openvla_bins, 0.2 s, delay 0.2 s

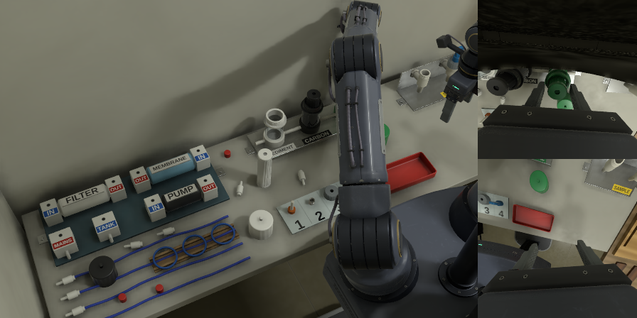R 514 -124 1409, 1 60 80, 72 -56 42, 80. L 293 -201 1579, 0 60 80, 91 -33 25, 50. Base. Camera 1281, 0 -60 -80

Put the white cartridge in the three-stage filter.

128 128 128 128 128 128 185 106 137 104 128 128 128 134 128 128 128
